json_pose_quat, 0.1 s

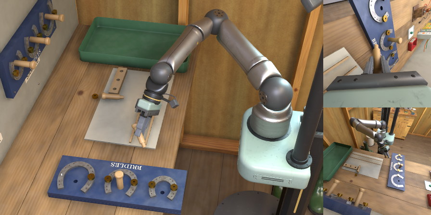R 495 181 130, 24 59 -78, 23 74 63, 20. Base. Camera 193 1322 1373, 14 -71 -69, -98 -19 0
{"arm": {"position": [0.495, 0.181, 0.130], "rotation": [0.074, 0.149, 0.930, 0.326], "gripper": 0.020}, "base": [0.000, 0.000, 0.000]}

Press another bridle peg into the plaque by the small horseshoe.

{"arm": {"position": [0.480, 0.202, 0.131], "rotation": [0.117, 0.083, 0.938, 0.316], "gripper": 0.000}}
